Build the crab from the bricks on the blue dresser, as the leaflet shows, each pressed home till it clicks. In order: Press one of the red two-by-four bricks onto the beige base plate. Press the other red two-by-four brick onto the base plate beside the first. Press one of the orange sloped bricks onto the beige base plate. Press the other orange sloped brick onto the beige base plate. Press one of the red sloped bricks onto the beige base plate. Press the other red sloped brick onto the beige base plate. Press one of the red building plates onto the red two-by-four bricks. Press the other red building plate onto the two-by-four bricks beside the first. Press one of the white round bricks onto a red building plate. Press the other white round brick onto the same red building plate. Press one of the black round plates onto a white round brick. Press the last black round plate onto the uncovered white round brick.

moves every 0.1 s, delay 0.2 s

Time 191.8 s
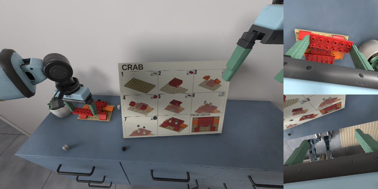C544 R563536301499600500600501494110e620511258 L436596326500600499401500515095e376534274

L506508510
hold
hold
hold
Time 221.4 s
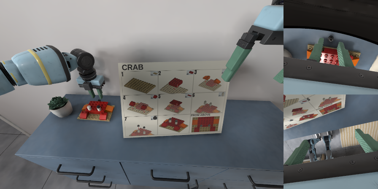C544 R563536301499600500600501494110e620512258 L438605353500600500599500487034e397538290

L501510500
L500505500
hold
L500501500
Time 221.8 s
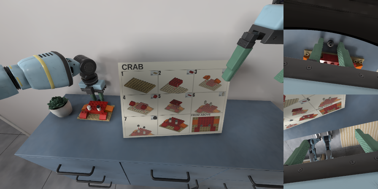C544 R563536300499600500600501494110e620511258 L439609353500600500599500487034e397539290

L500501500500500500466
hold
hold
hold
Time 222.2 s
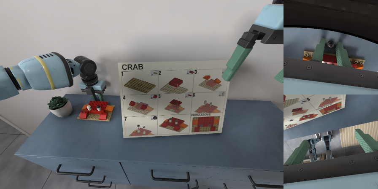C544 R563536300499600500600501494110e620511258 L438610353500600500599500487015e397539290

hold
hold
L500491500
L500481500
L500471499
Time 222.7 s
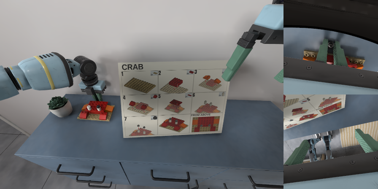C544 R563536300499600500600501494110e620511258 L438609353500600500599500487015e397539290

L500466496
L498467485500499500500
L496472472500498500500e478482485
L494485462499498500500e472488480
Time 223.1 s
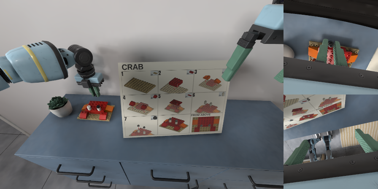C544 R563536300499600500600501494110e620511258 L438596351500600501599500488015e396535289

L494498458499498500500e471497479
L496507467e479500484
L497511480499499499500
L499508491
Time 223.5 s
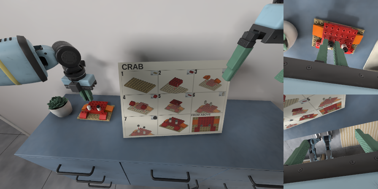C544 R563536300499600500600501494110e620511258 L436592334500600501600501491015e383530279

hold
hold
L500500500
hold
L500503499
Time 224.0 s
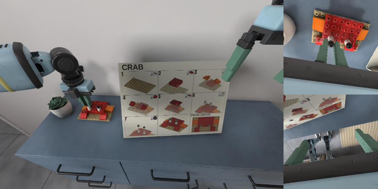C544 R563536301499600500600501494110e620512258 L436594332500600500600500491015e381531278

L499505499
L499505500
L500504500
hold
hold
